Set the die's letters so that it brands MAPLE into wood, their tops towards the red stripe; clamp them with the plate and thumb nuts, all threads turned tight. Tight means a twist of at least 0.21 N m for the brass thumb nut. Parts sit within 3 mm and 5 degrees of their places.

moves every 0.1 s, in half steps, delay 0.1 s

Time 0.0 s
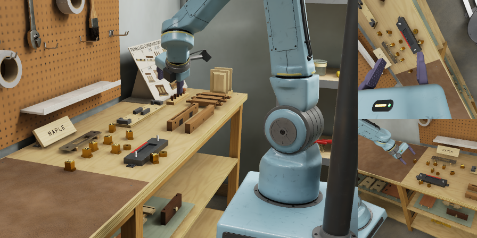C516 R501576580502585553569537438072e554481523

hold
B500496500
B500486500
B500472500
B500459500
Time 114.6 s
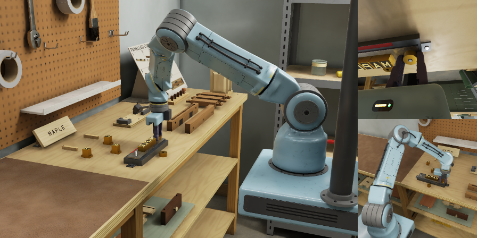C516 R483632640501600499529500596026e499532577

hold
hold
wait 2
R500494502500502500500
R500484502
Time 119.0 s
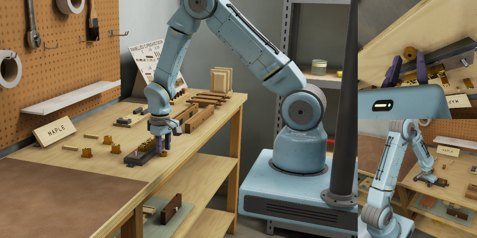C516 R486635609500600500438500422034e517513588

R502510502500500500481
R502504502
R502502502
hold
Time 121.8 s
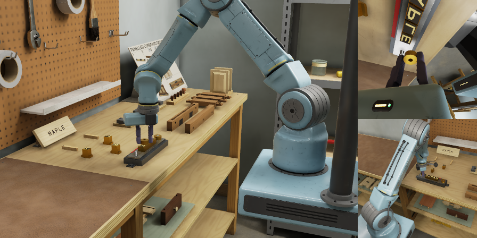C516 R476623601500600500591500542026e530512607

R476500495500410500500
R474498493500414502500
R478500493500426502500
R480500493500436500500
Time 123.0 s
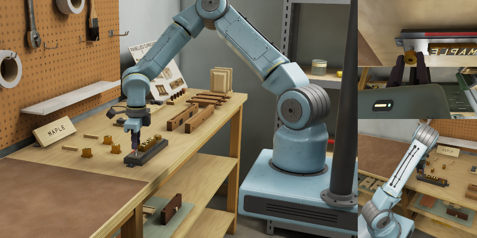C516 R468625599500600500515500599026e526520614

hold
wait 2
R500500500
R500502500
R498506500
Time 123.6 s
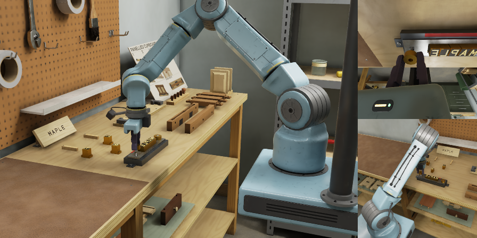C516 R468626599500600500515500599026e526520614

R498508500
R498510500
R500512500
R500512500
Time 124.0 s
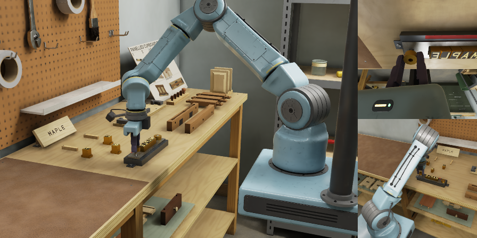C516 R467628599500600500515500599026e525522614

R500510500
R500510500
R500508500
R500506498
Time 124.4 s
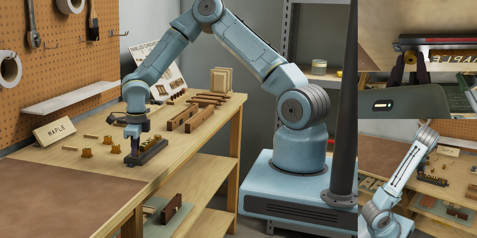C516 R467630599500600500515500599026e524523614

hold
hold
R504504498500522500500
R506504498500548500500
R508504496500574498500
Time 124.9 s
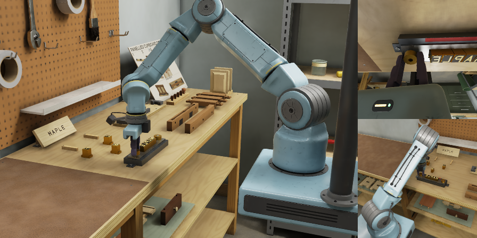C516 R468630599500600500527500596026e524522613

R510504495500592498500
R509504490500606498500
R509504488500610498500
R507504488500612498500
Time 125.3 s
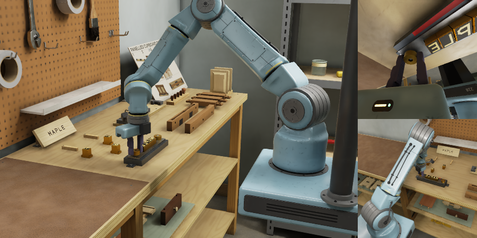C516 R470630598500600500583500556026e522518606

R503504486500614498500
R501504486500616498500
R499504488500618498500
R495506488500618498500
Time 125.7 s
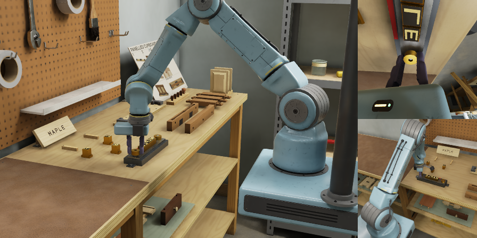C516 R470630595499600500599500485026e520515598

R493506490500616498500
R490506491500616496500
R490506495500614496500
R488506497500616498500
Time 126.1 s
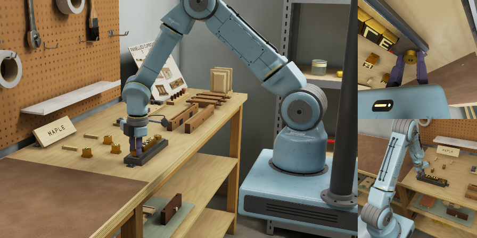C516 R468630593500600500541500409026e515514585

R488506501500616498500
R488506503500616498500
R490506507500618500500
R491506510500616500500
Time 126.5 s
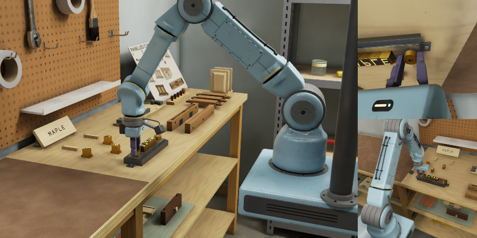C516 R465630593500600500457500410026e512515576

R493506512500616498500e479516451
R495506514500616498500e479518451
R497506516502618498500e480518457
R501506516502618498500e480520459
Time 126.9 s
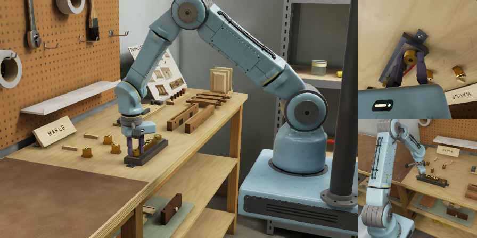C516 R464630595500600500403500475026e508518566

R505506516500614500500
R507506514502616500500
R509506515502616498500
R511506513502616498500
